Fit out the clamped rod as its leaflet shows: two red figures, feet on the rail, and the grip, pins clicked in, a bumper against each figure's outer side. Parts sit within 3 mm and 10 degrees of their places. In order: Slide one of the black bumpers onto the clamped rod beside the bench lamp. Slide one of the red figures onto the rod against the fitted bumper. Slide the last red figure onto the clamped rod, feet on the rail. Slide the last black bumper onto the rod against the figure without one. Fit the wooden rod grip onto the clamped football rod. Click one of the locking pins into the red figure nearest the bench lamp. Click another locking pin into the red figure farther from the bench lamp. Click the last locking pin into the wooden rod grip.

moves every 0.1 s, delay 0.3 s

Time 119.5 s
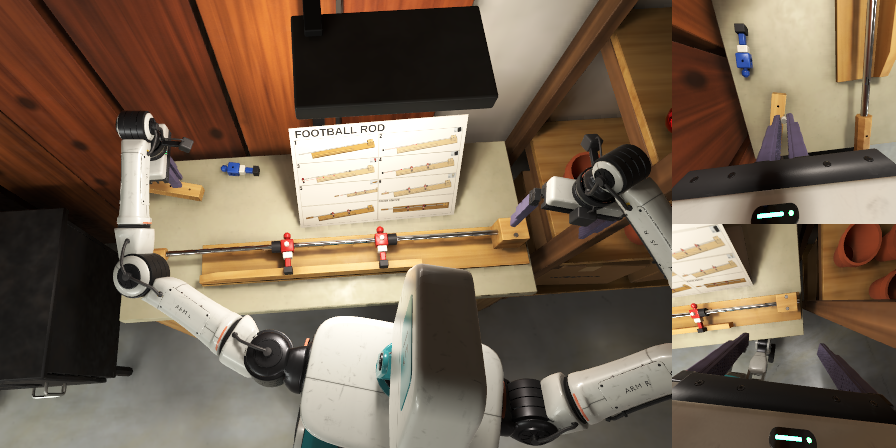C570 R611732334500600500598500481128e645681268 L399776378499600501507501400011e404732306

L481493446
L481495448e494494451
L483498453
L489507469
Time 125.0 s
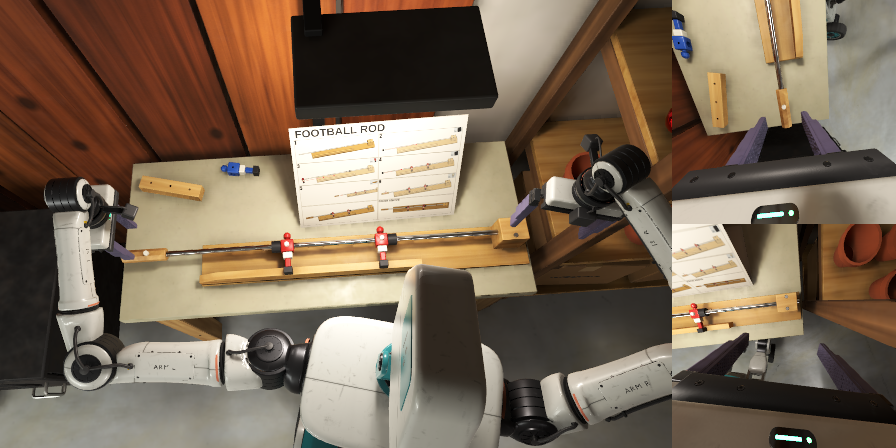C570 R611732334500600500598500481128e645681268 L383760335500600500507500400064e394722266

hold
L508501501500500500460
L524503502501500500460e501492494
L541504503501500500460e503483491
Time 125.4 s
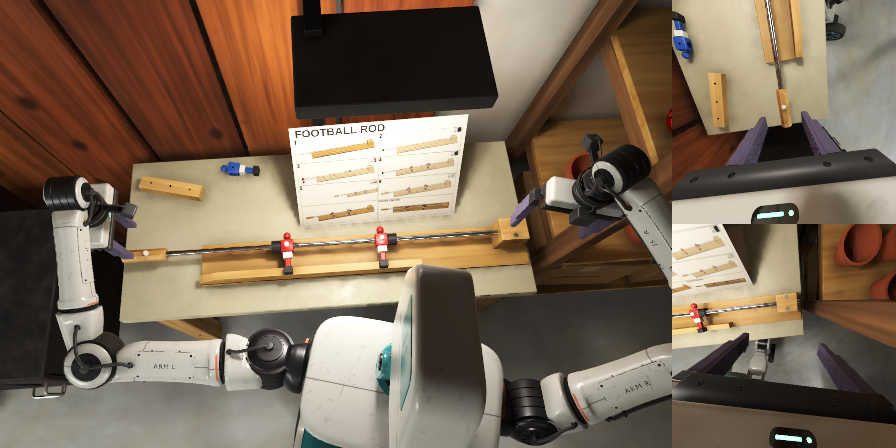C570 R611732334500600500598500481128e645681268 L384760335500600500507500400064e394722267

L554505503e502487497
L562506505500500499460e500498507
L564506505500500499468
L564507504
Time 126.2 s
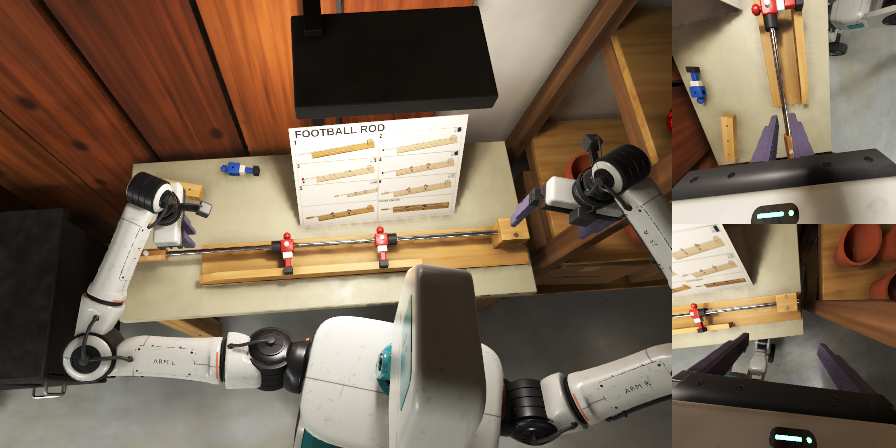C570 R611732334500600500598500481128e645681268 L420764337499600500507500400010e394720271

Re500500499 L557505504e518517550
L556504505e521507549
L558506505e526504549
L562507505e530496548
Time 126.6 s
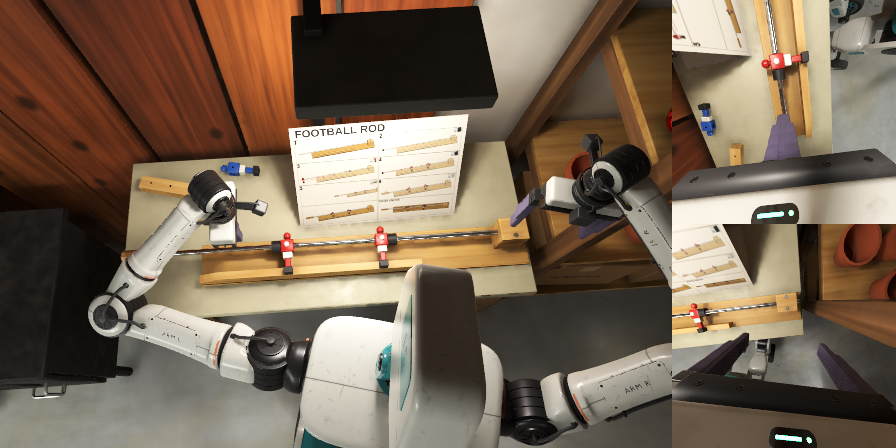C570 R611732334500600500598500481128e645681268 L447767339499600500507500400000e398732293

Re500500500 L563506504e534485544
L563505504e537476539
L563506505e540472535
L563506505e545478533
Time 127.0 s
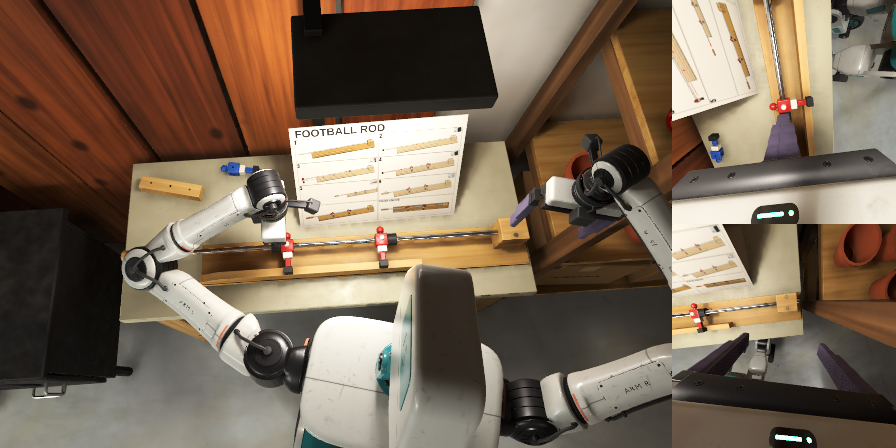C570 R611732334500600500598500481128e645681268 L472769341499600500507500400000e410733315

L563506505e550488531
L563507505e553494527
L561507505e553498522
L556508505
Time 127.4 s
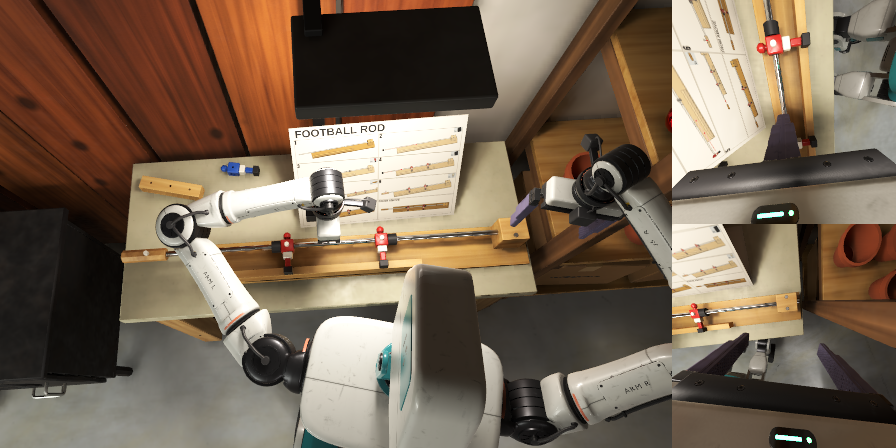C570 R611732334500600500598500481128e644681268 L500772343498600500507500400000e429722332

L537514503
L518518502
L506512502
hold
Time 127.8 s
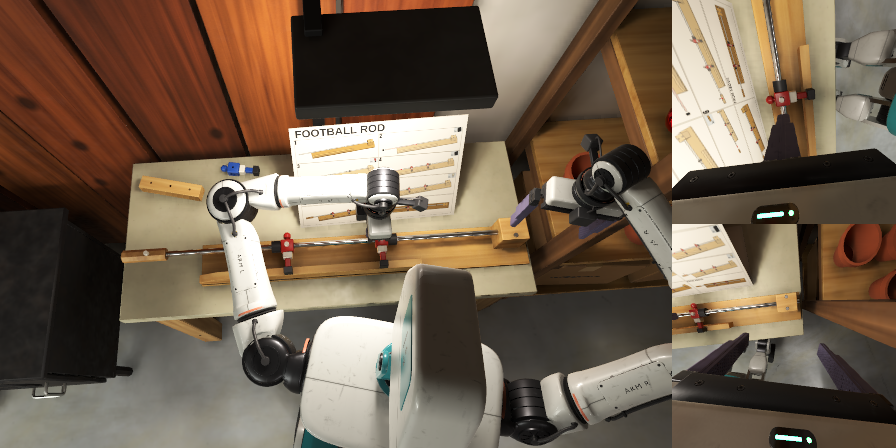C570 R611732334500600500598500481128e644681268 L526775345498600500507500400000e453720342

hold
L500500500
hold
hold
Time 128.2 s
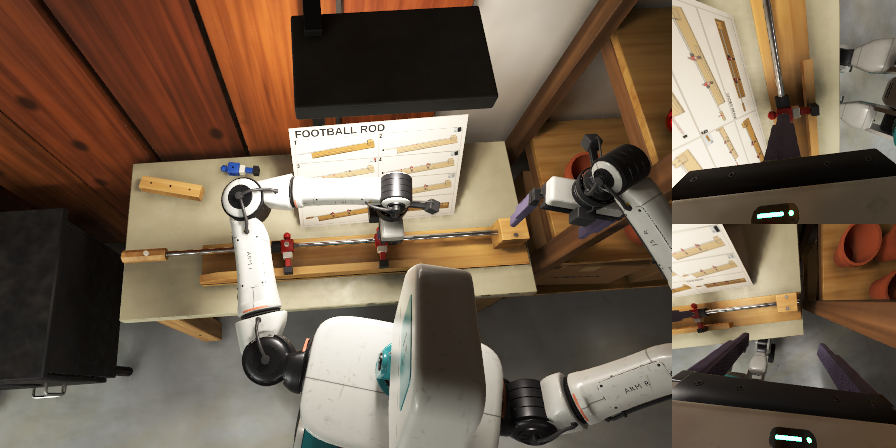C570 R611732334500600500598500481128e645681268 L531780346499600500507500400000e457723344

L500500499500499500500
hold
hold
hold
L500504500
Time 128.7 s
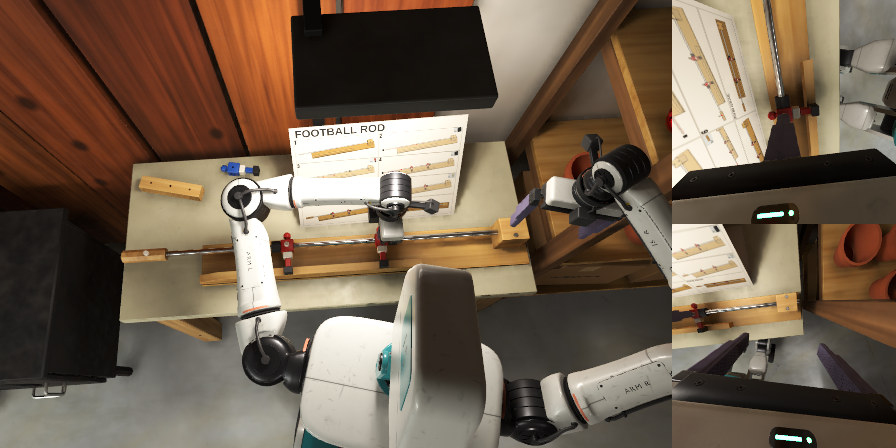C570 R611732334500600500598500481128e645681268 L531780345500600500507500400000e456723344

L500507500
L500509500
L500508500
L500508500
L500508500500501500500
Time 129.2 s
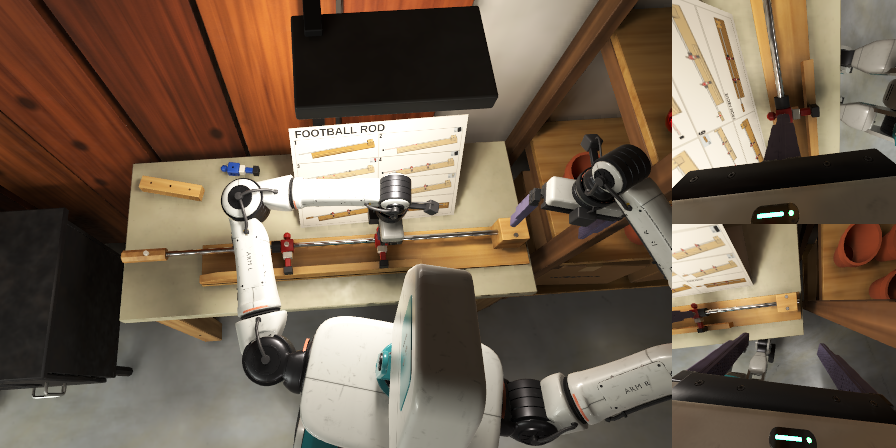C570 R611732334500600500598500481128e645681268 L531781345500600500508500400000e456724344

L500508500
L500508500500500500500
hold
hold
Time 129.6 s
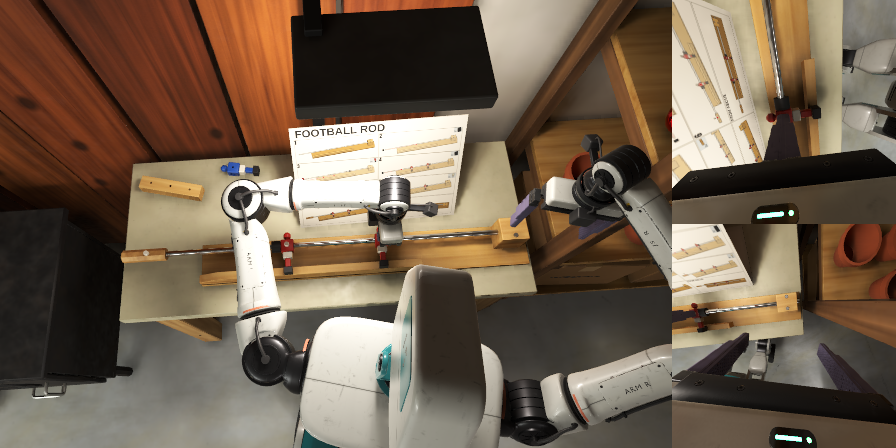C570 R611732333500600500598500481128e645681268 L531783345500600500507500400000e456725344

L500489500499500500540
L500468499499500500540
L500452500500500500540
L500450500500500500540e503464494
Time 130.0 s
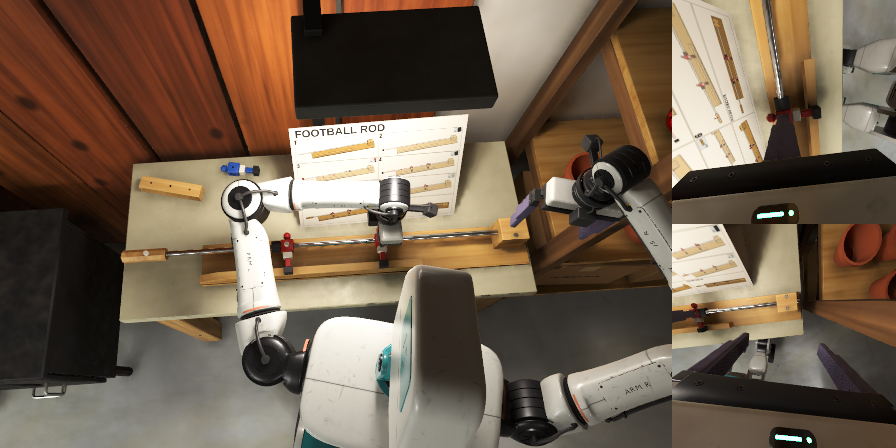C570 R611732333500600500598500481128e645681268 L531783345500600501507501400000e456725344

L500460500499500500540e501466493
L500472500500500500528e501476494
L500486500500500500500e501486496
hold
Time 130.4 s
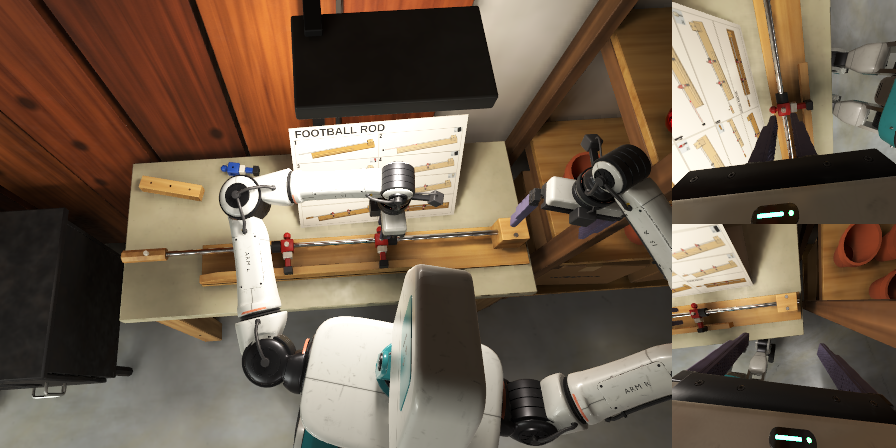C570 R611732334500600500598500481128e645681268 L531766345500600500507500400036e457714342

hold
hold
hold
hold
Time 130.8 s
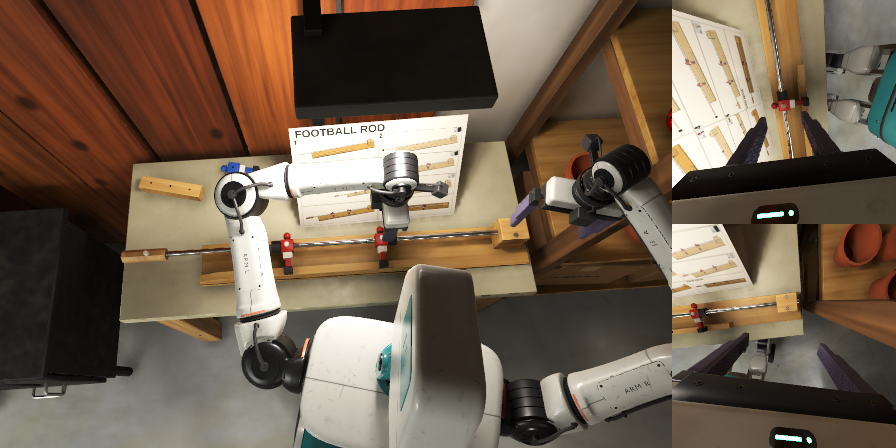C570 R611732334500600500598500481128e644681268 L531758345500600500507500400064e457707340

hold
hold
hold
hold
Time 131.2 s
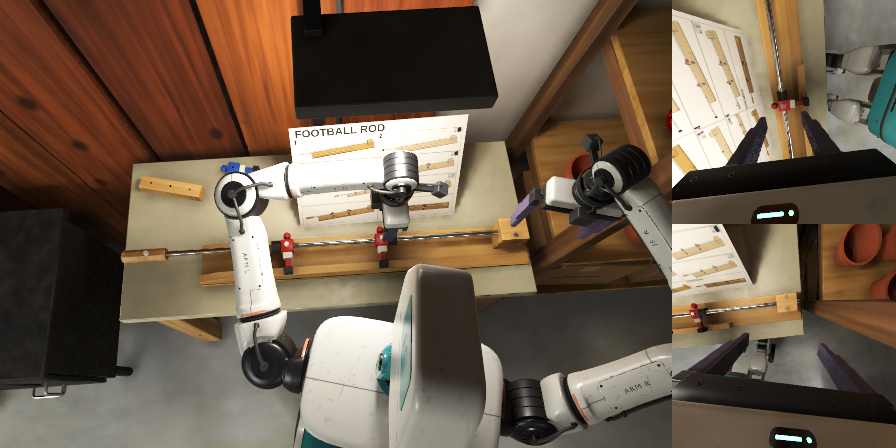C570 R611732334500600500598500481128e644681268 L531758345500600500507500400064e457707340

hold
hold
hold
hold
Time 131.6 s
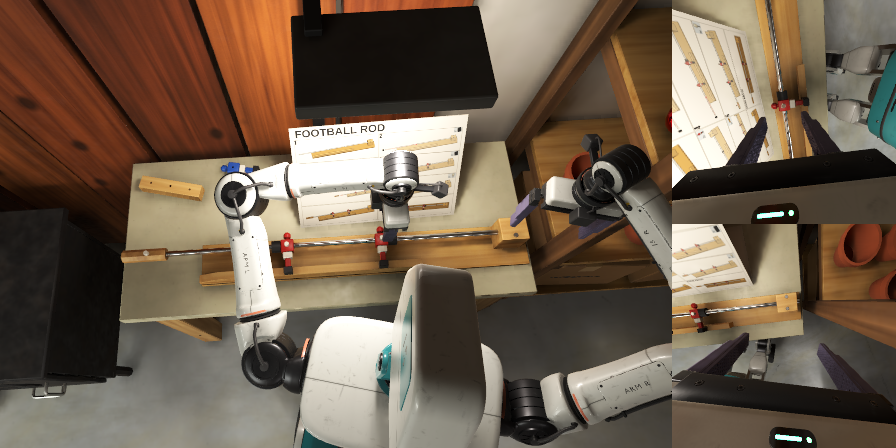C570 R611732334500600500598500481128e645681268 L531758345500600500507500400064e457707340

done
